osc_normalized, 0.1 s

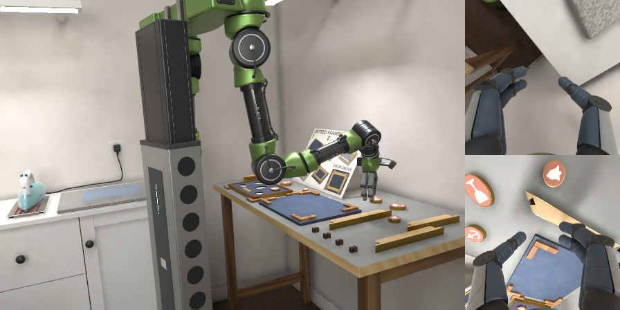R 476 -371 921, 0 1 -100, -92 -38 0, 52, tips 0 -35 145, 12 34 146, -12 34 146. L 180 676 944, 0 0 -100, -56 83 0, 50, tips 0 34 145, 12 -33 147, -12 -33 147. Base. Camera -621 -1159 1292, 54 83 -15, 83 -56 -6

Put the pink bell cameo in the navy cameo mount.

[0.007, -0.100, -0.009, 0.001, 0.003, -0.048, 0.16, 0.000, 0.000, 0.000, 0.000, 0.000, 0.000, 0.000, 0.000, 0.000, 0.001, -0.002, 0.002, 0.000, 0.000, 0.000, 0.20, 0.000, 0.000, 0.000, 0.000, 0.000, 0.000, 0.000, 0.000, 0.000, 0.000, 0.000, 0.000]
